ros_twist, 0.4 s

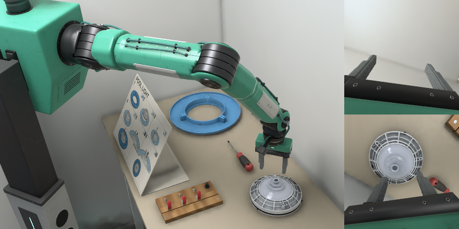R 262 -739 131, 0 0 -100, -8 100 0, 65. L 412 -60 407, 57 -78 27, 14 -23 -96, 110. Base. Camera -864 -1083 1202, 69 44 -58, 47 -88 -10

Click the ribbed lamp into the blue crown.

right_twist: {linear: {x: -0.019, y: -0.028, z: -0.045}, angular: {x: -0.01, y: 0.00, z: -0.14}}
right_gripper: {position: 0.065}
left_twist: {linear: {x: 0.001, y: 0.000, z: 0.000}, angular: {x: 0.00, y: 0.00, z: 0.00}}
left_gripper: {position: 0.110}
cmd_vel: {linear: {x: 0.000, y: 0.000}, angular: {z: 0.000}}
